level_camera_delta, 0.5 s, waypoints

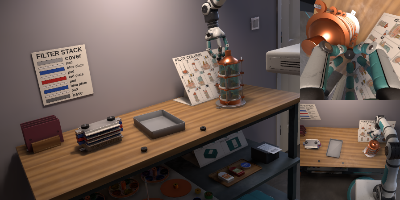R 346 247 1557, 9 98 -15, -7 15 99, 35, tips 0 -25 146, 23 -7 146, 15 20 147, -15 21 146, -24 -8 147. Base. Camera 515, -3 28 96, 99 12 0

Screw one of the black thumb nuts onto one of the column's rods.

R502514497492417512499t500500500i500500500m500500500r500500500l500500500 B500500500
